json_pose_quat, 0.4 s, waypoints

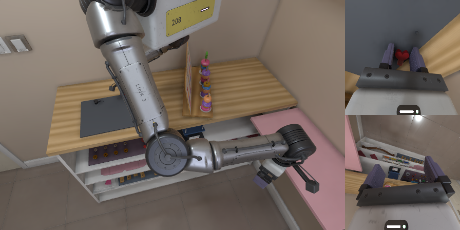R 506 -42 1082, 0 0 -100, 0 -100 0, 94. L -315 -73 865, 1 -17 -98, -100 -3 0, 38. Base. Camera 486 -460 1679, -46 45 -76, 69 73 1
{"right": {"position": [0.506, -0.042, 1.082], "rotation": [0.000, -1.000, 0.000, 0.000], "gripper": 0.094}, "left": {"position": [-0.315, -0.073, 0.865], "rotation": [0.060, 0.714, -0.694, 0.064], "gripper": 0.038}, "base": [0.000, 0.000, 0.000]}

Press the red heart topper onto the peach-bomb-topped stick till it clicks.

{"right": {"position": [0.506, -0.043, 1.081]}, "left": {"position": [-0.314, -0.072, 0.872], "rotation": [0.062, 0.714, -0.694, 0.065], "gripper": 0.028}}
